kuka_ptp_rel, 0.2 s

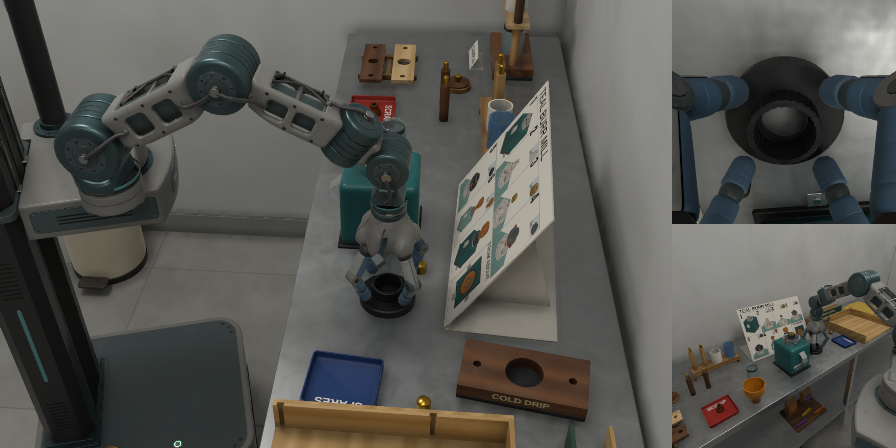R joints 84 -65 53 74 0 54 -131, 533 -322 44, 0 0 -100, -38 92 0, 76, tips 0 -48 157, 48 0 157, 0 48 157, -47 0 158. Torso joints 586. Base. Camera 288 -1358 1057, 11 76 -64, 98 -18 -3

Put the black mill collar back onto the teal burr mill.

PTP_REL {A1 -0.14, A2 0.15, A3 0.42, A4 -0.04, A5 0.00, A6 -0.36, A7 -0.01}
GRIP(77.3)
